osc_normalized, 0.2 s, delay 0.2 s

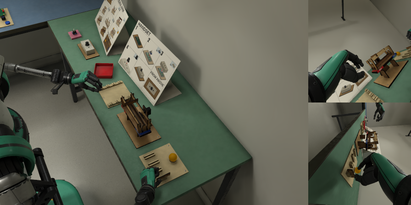R 536 -340 62, 74 10 -66, 1 99 16, 7, tips 15 31 124, 15 63 126, 6 43 74, -10 40 66, -21 40 59. L 486 185 158, 64 -53 -56, -42 37 -83, 14, tips 15 -32 124, 24 -61 126, 7 -62 126, -10 -41 66, -21 -39 59. Base. Camera 183 -857 1266, 35 56 -75, 87 -49 4

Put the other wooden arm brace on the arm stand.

[0.075, 0.004, -0.069, -0.019, 0.003, -0.012, 0.85, 0.000, 0.000, 0.000, 0.000, 0.000, 0.000, 0.000, 0.000, 0.000, 0.000, 0.000, 0.000, 0.000, 0.000, 0.000, 0.000, 0.000, 0.000, 0.000, 0.000, 0.000, 0.70, 0.000, 0.000, 0.000, 0.000, 0.000, 0.000, 0.000, 0.000, 0.000, 0.000, 0.000, 0.000, 0.000, 0.000, 0.000, 0.000, 0.000, 0.000]
